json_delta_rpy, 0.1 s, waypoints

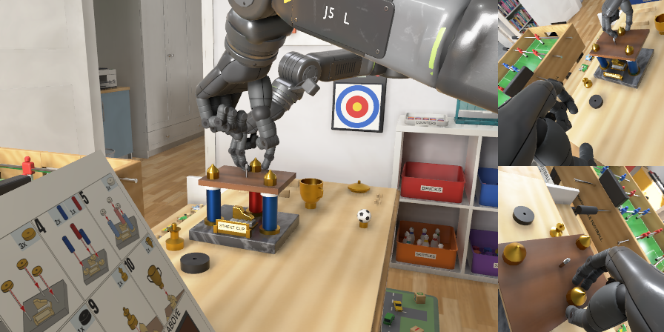R 539 -342 883, 0 -1 -100, 97 26 -1, 29, tips 15 25 124, 24 68 125, 6 69 125, -10 40 65, -21 39 59. L 569 25 1000, -12 -7 -99, -49 87 0, 28, tips 16 -17 107, 16 -76 108, 6 -44 74, -10 -40 66, -21 -39 60. Base. Camera 596 604 1125, -4 -97 -25, -100 5 0

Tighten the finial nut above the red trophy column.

{"right": {"position": {"x": 0.0, "y": -0.3, "z": -0.2}, "rotation": {"roll": 0.2, "pitch": 0.1, "yaw": 30.2}, "grip": 0.31, "thumb": {"thumb_x": 0.2, "thumb_y": -0.4, "thumb_z": 0.0}, "index": {"index_x": -0.1, "index_y": -0.4, "index_z": 0.0}, "middle": {"middle_x": -0.5, "middle_y": 0.0, "middle_z": 0.0}, "ring": {"ring_x": 0.0, "ring_y": 0.0, "ring_z": -0.4}, "little": {"little_x": 0.5, "little_y": -0.4, "little_z": -0.8}}, "left": {"position": {"x": -0.1, "y": 0.1, "z": 0.2}, "thumb": {"thumb_x": 0.0, "thumb_y": 0.7, "thumb_z": 0.0}, "index": {"index_x": -0.1, "index_y": 0.1, "index_z": 0.0}, "middle": {"middle_x": 0.0, "middle_y": 0.0, "middle_z": 0.1}, "ring": {"ring_x": 0.0, "ring_y": 0.1, "ring_z": -0.1}, "little": {"little_x": 0.2, "little_y": 0.0, "little_z": 0.0}}, "base": {"forward": -0.1, "left": 0.0, "turn_left": 0.0}}
